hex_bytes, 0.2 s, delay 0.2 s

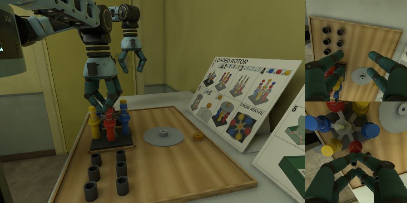R -138 144 463, 1 100 1, 98 0 -18, 0, tips 18 -5 130, 19 7 130, -19 6 131, -19 -6 131. L -90 74 763, 0 100 0, 94 0 34, 44, tips 18 30 131, 19 -30 131, -19 -30 131, -19 30 131. Base. Camera 301, -1 28 96, 100 3 0

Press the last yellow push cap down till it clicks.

8036AA7F47FD804A99FFF8008008008008008008008008008008008008047F17F88008008009A1800800800800800800800800800800800800800800800
